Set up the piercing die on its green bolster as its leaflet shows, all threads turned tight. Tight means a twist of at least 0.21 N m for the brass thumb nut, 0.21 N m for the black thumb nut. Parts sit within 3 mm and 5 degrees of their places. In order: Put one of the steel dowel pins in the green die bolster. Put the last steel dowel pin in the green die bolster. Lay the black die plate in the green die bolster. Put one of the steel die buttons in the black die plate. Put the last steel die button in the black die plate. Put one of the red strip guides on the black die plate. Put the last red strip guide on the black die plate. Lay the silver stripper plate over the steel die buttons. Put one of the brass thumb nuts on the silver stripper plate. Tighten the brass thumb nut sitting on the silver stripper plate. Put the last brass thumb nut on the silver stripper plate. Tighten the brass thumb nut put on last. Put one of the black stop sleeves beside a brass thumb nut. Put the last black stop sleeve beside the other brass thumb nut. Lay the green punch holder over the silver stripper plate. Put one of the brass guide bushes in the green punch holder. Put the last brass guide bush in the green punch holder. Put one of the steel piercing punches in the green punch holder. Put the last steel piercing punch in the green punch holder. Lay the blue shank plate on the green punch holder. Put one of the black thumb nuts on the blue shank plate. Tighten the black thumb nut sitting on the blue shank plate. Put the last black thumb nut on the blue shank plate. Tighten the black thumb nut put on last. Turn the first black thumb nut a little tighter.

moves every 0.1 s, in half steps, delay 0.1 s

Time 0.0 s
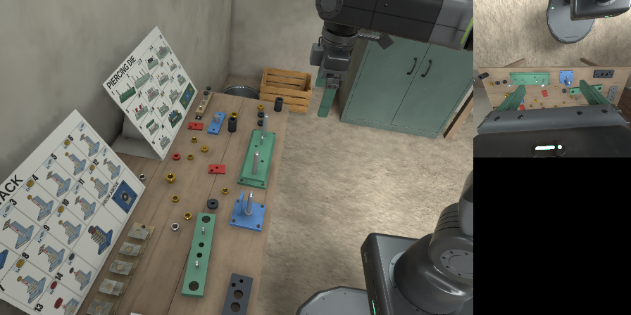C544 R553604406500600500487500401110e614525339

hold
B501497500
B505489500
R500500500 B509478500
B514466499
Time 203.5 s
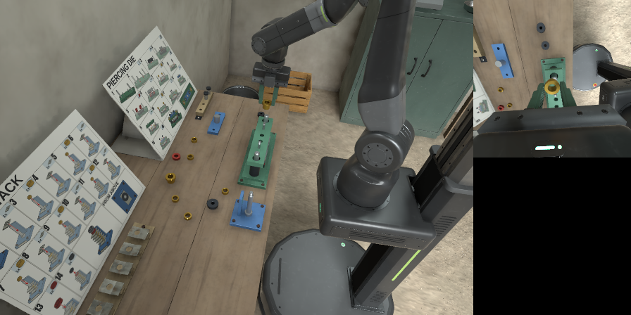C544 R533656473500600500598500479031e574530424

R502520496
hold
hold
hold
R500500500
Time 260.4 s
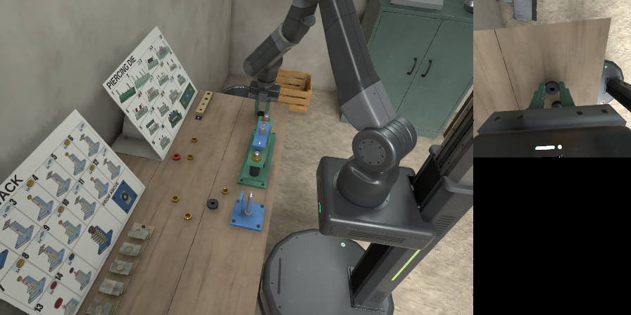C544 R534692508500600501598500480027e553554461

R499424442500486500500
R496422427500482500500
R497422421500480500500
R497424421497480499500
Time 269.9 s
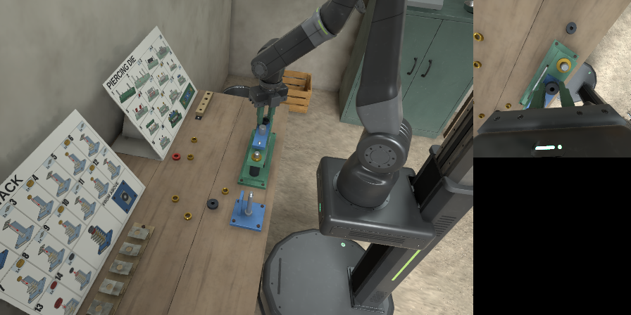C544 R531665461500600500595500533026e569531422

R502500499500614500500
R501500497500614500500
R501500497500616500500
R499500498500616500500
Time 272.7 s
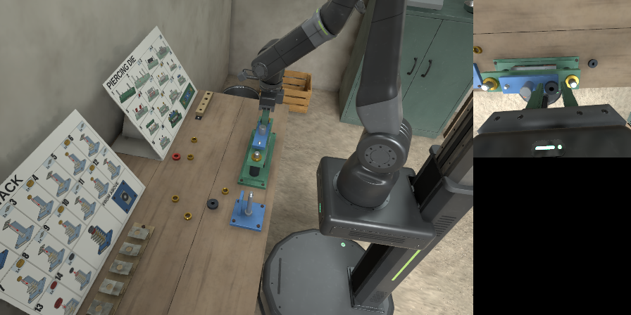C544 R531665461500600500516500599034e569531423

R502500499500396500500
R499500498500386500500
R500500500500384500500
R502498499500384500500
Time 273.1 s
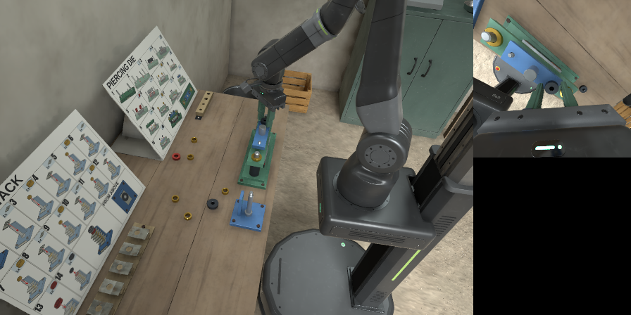C544 R531665461500600500437500578034e569531422

R502498499500386500500
R501500497500386500500
R500500500500384500500
R500500500500384500500
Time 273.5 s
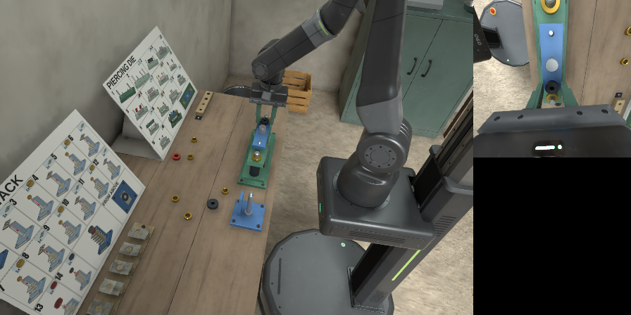C544 R531665461500600500400500503034e569531422

R502498499500386500500
R502498499500386500500
R502500499500384500500
R502500499500384500500
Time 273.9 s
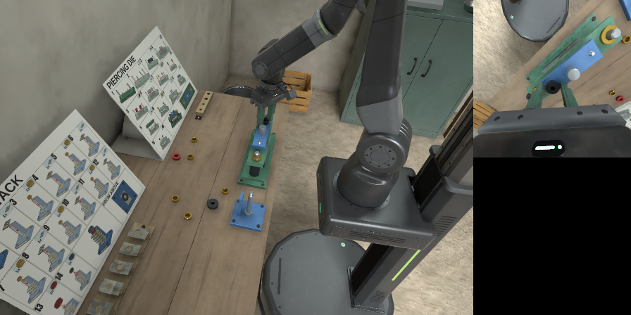C544 R531665461500600500425500434034e569531422

R502500499500384500500
R500498500500384500500
R499498498500386500500
R501500497500386500500
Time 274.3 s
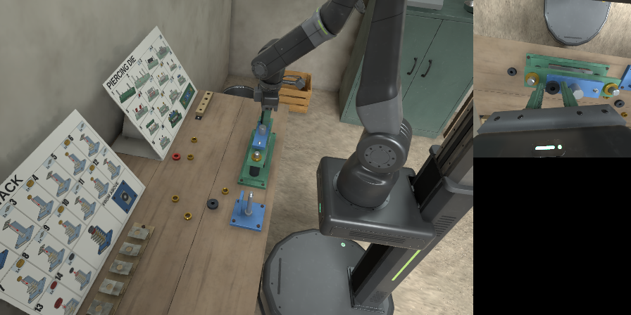C544 R531665461500600500502500400034e569531423

R502500499500384500500
R502500499501384502500
R500498500501386502500
R502498499500386500500
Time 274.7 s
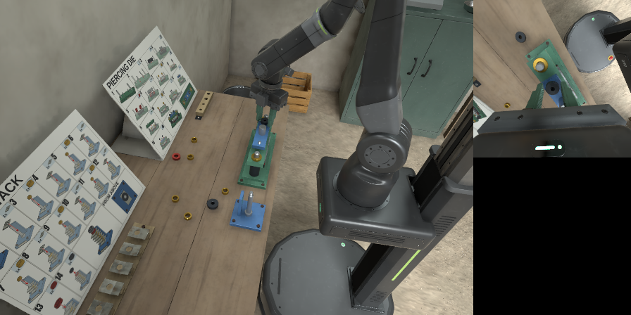C544 R531665461500600500583500445034e569531423

R502500499500384500500
R502500499501384502500
R500498500501388502500
R500498500500402500500
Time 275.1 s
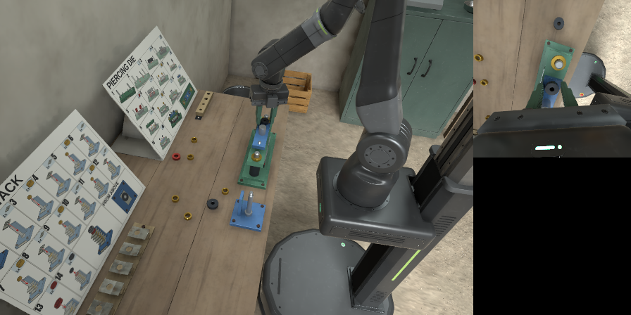C544 R531665461500600500596500527034e569531423

R502500499500420500483
R501500497500446500500
R501498497500468500500
R502498499500484500500
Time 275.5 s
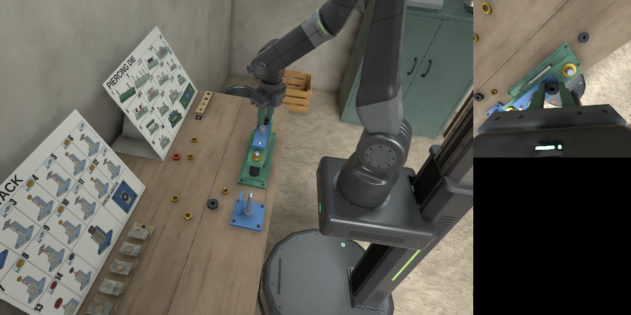C544 R531665461500600500570500571027e569531423

hold
hold
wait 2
R502498499500530500500
R502500499500562500500
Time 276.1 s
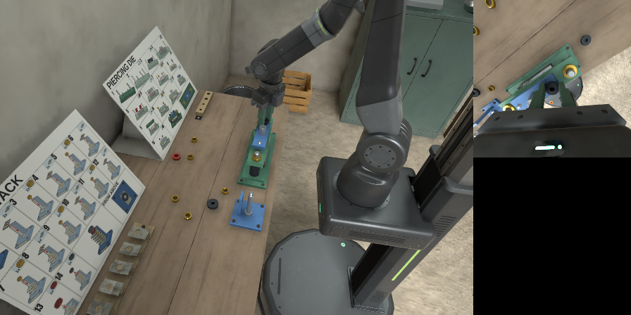C544 R531665461500600500567500574027e569531423

R502500499500588500500
R502498499500604500500
R502498499500612500500
R502500499500616500500
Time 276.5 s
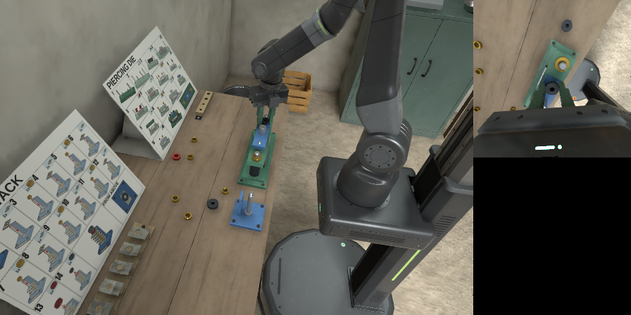C544 R531665461500600500597500523027e569531423

R500500500500616500500
R500500500500616500500
R499500498500616500500
R499500498500616500500
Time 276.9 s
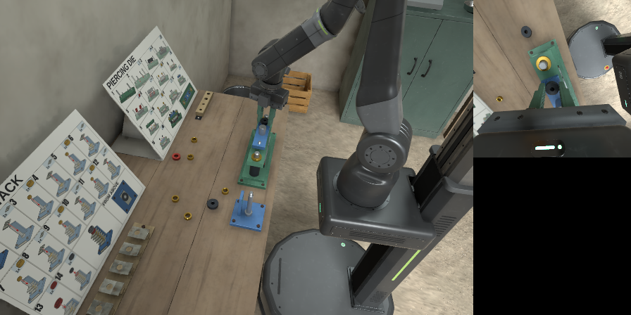C544 R531665461500600500587500450027e569531423

R500500500500614500500
R500500500500614500500
R498500501500616500500
R498500501500616500500
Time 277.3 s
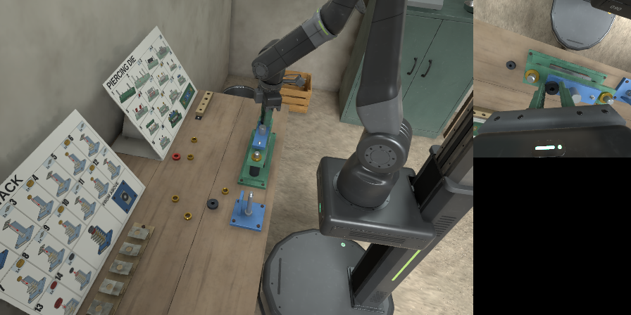C544 R532665461500600500519500402027e569531423

R498500501500616500500
R498500501500616500500
R498500501500616500500
R498500501500616500500
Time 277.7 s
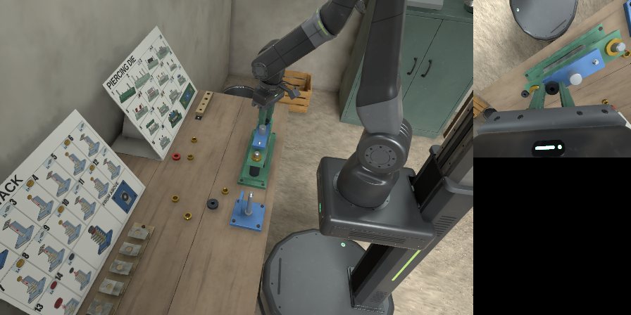C544 R531665461500600500429500429027e569531423

R499500503500614500500
R499500503500614500500
R499500503502616499500
R501500502502616499500
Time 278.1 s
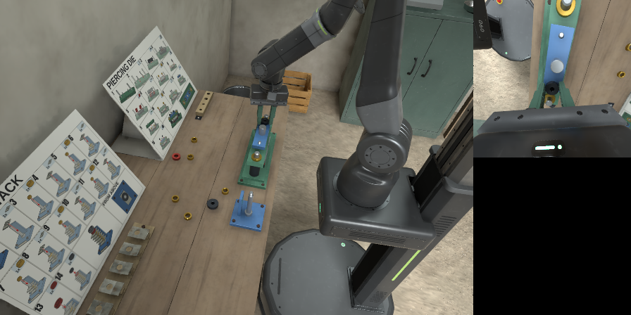C544 R531665461500600499400500507027e569532423

R501500502502616499500
R501500502500616500500
R501500502500614500500
R501500502502612499500
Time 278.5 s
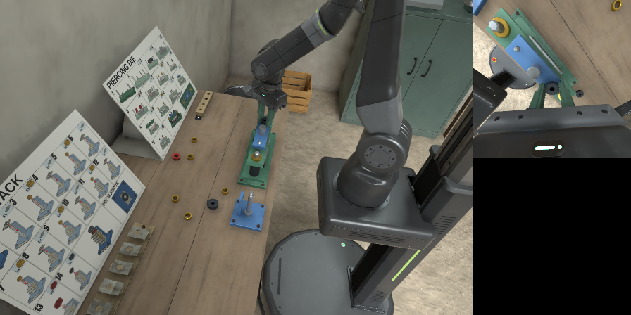C544 R531665461500600500433500574027e569532423

R501498502502598499500
R501498502500580500510
R503498501500556500508
R503500501502528499500
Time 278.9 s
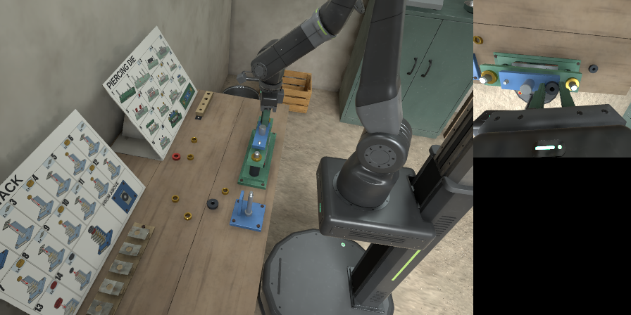C544 R531666461500600499510501600027e569532423

R503500501502486499500
R500498500500446500500
R499498498500414500500
R501500497500394500500
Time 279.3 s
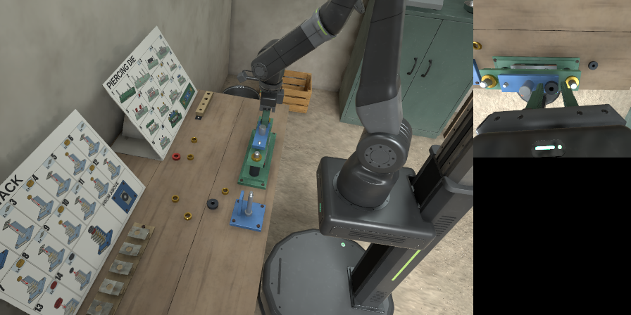C544 R531666461500600500504500600035e569532423

R502500499500386500500
R502498499498386501500
R502498499498386501500
R502500499500384500500
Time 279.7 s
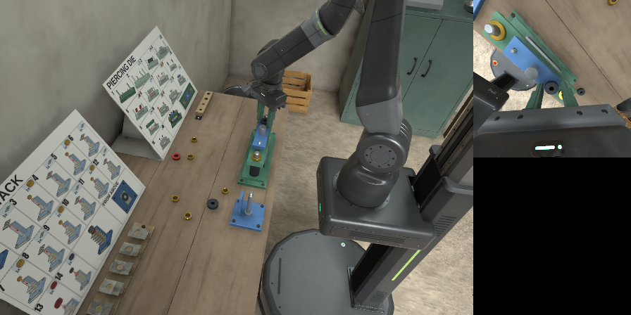C544 R531665461500600500430500571035e569532423

R500500500500384500500
R500500500500384500500
R502498499500386500500
R501498497500386500500
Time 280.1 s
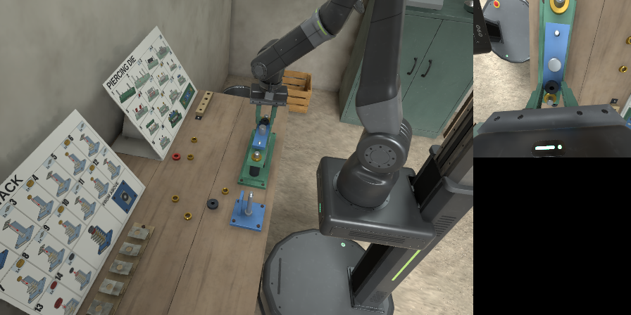C544 R531666461500600500400500493035e569532423

R501500497500384500500
R502500499500384500500
R502500499500384500500
R500498500500386500500
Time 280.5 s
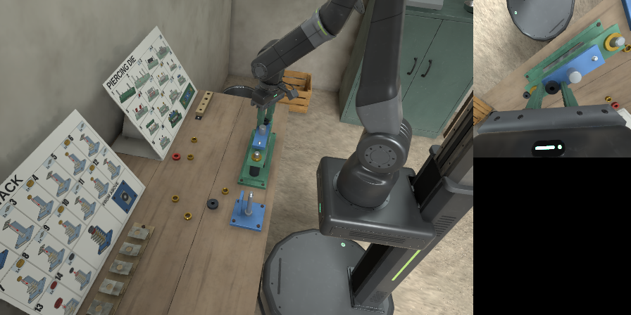C544 R531666461500600500441500420035e569532423

R500498500500386500500
R502500499500384500500
R502500499500384500500
R502500499500384500500
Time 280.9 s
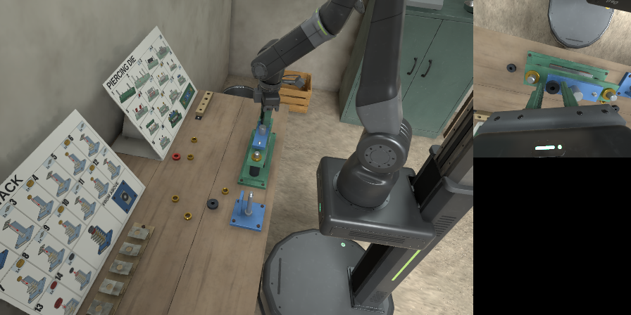C544 R531666461500600500522500402035e569532423

R500498500500386500500
R502498499500386500500
R501500497500384500500
R501500497500384500500
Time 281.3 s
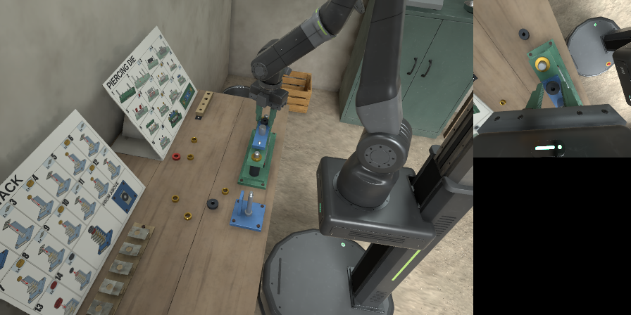C544 R531665461500600500583500444035e569532423

R500500500500384500500
R500498500498388501500
R502498499498402501500
R502498499501420502483
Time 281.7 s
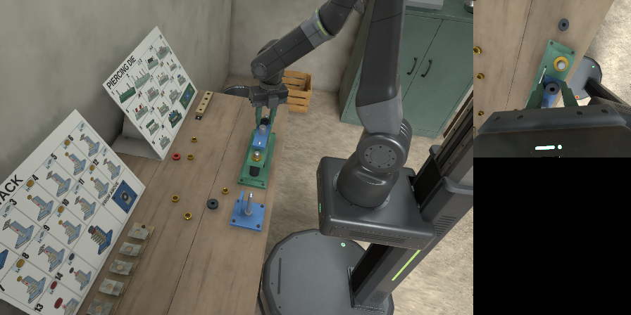C544 R531666461500600500593500536035e569532423

R502500499501446502500
R502500499500468500500
R502500499500486500500
R502500499500496500500
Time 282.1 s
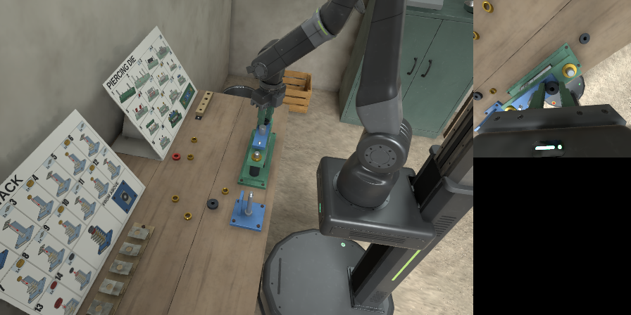C544 R531665461500600500569500572027e569531423

hold
hold
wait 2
R502500499500528500500
R502500499500560500500
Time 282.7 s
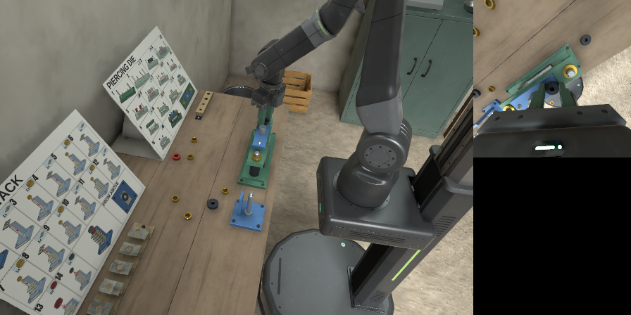C544 R531665461500600500568500574027e569531423

R502500499500588500500
R502500499500606500500
R502500499500614500500
R502500499500614500500
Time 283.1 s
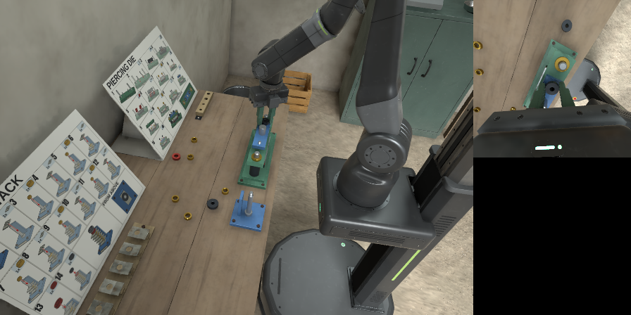C544 R531665461500600500597500522027e569531423

R500500500500614500500
R500500500500616500500
R499500498500616500500
R499500498500616500500
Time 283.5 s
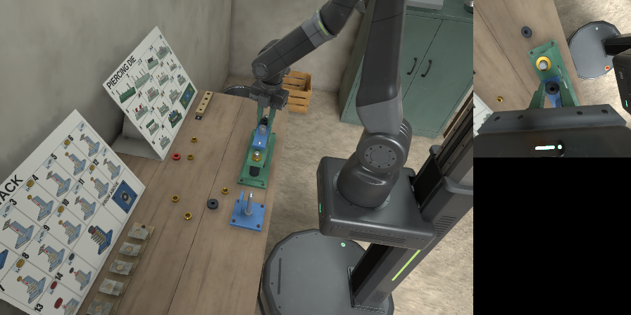C544 R531666461500600500581500441027e569531423

R500500500500616500500
R500500500500614500500
R498500501500614500500
R498500501500616500500
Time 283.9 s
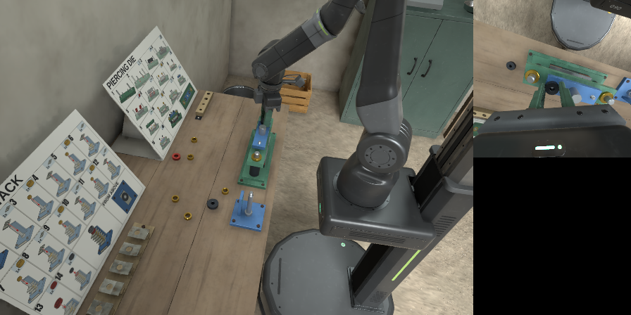C544 R532666461500600500508500400027e569531423

R498500501500616500500
R498500501500616500500
R498500501501616502500
R498500501501614502500
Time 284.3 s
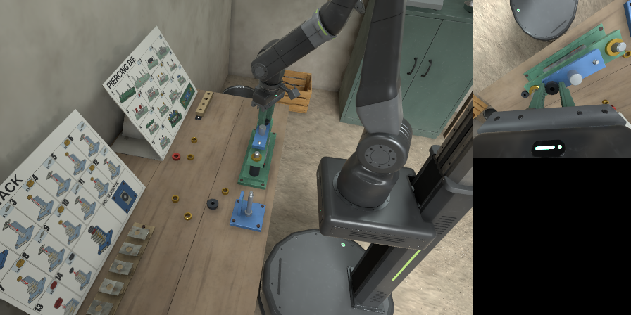C544 R531666461501600500437500422027e569532423

R499500503501614502500
R499500503500616500500
R499500503500616500500
R501500502500616500500
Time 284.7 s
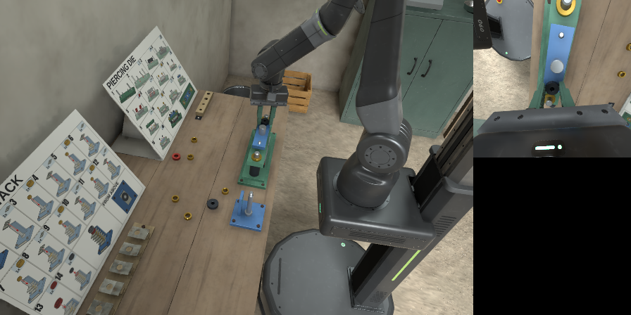C544 R531666461500600499400500508027e569532423

R501500502502616499500
R501500502502616499500
R501500502500614500500
R501500502500612500500
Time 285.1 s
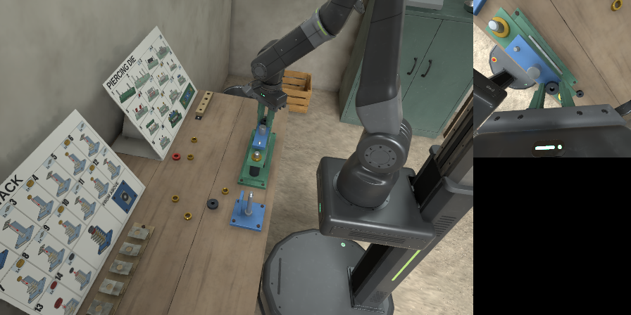C544 R531666461500600500441500581027e569532423

R501500502502598499500
R501500502502580499510
R503500501500556500508
R503500501500528500500
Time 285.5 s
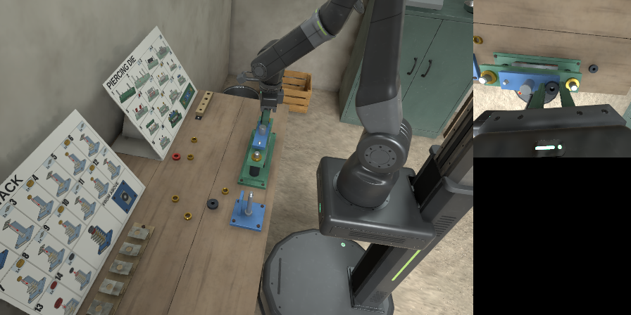C544 R531666461500600500510500600027e569532423

R503500501502486499500
R500500500500446500500
R499498498500414500500
R502498499501396502500
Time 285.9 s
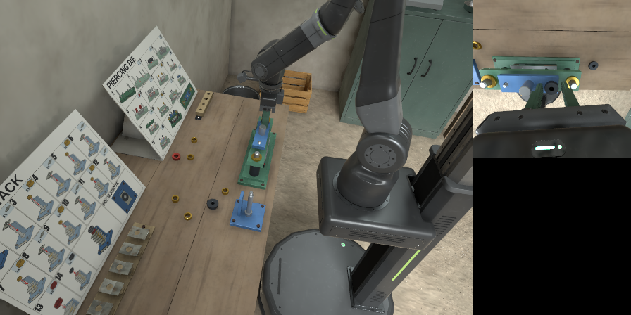C544 R531666461500600500504500600037e568532423

R502498499501388502500
R502500499500386500500
R500500500500386500500
R500500500500386500500
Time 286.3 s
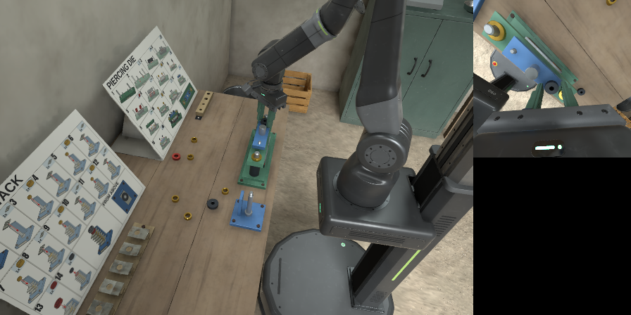C544 R531666461500600500430500572035e569532423

R502500499500386500500
R501500497500386500500
R501498497500386500500
R502498499500386500500
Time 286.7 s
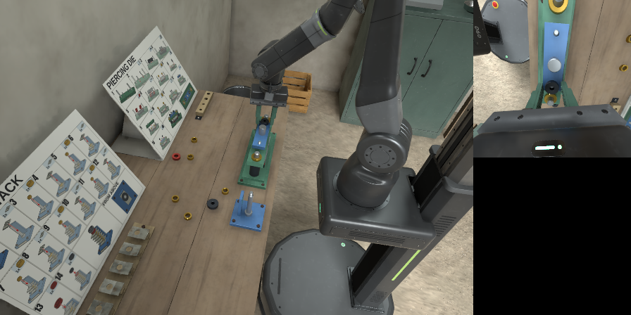C544 R531666461500600500400500495035e569532423

R502498499500386500500
R500500500500386500500
R500500500500386500500
R502500499500386500500
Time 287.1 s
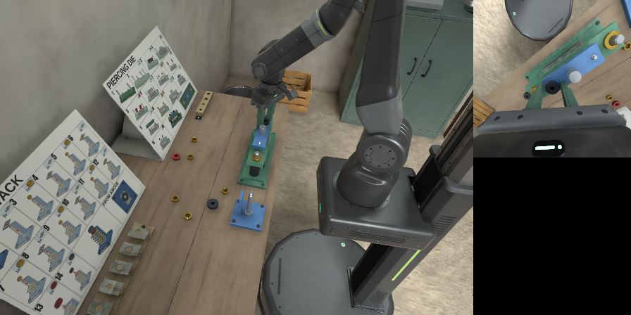C544 R531666461500600500438500421035e569532423

R502498499500386500500
R502498499500386500500
R500500500501386502500
R500500500501388502500
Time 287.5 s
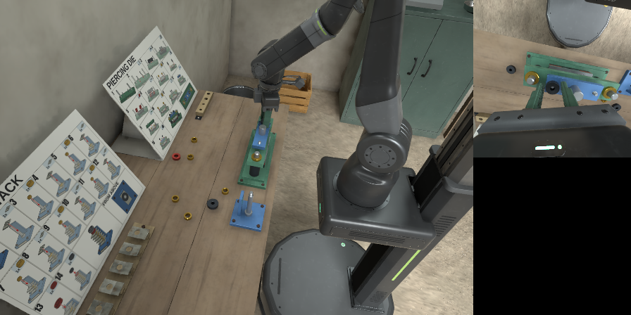C544 R531666461500600499519499402035e569532423

R502498499500402500500
R501498497500420500465
R501500497500446500500
R502500499500468500500
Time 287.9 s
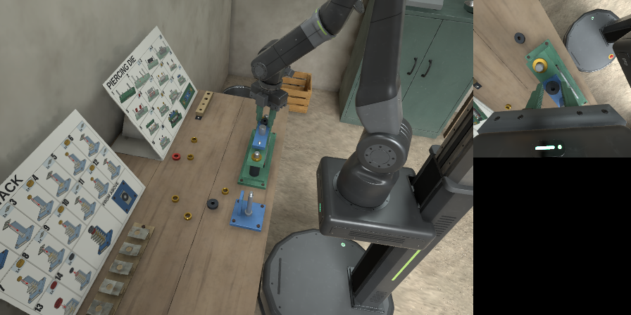C544 R531666461500600499579500439035e569532423

R500500500500486500500
hold
hold
hold
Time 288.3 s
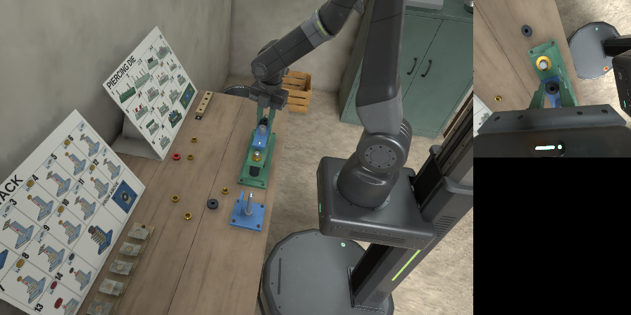C544 R531666461500600499588500452026e569532423

hold
R500500500500526500500
R500500500500554500500
R500500500500580500500
R500500500502596499500
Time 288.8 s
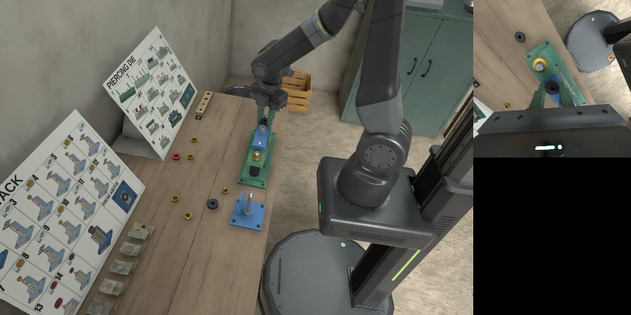C544 R531666461500600499572500431026e569532423

R500500500502602499500
R500500500500604500500
R500500500500604500500
R500500500500604500500
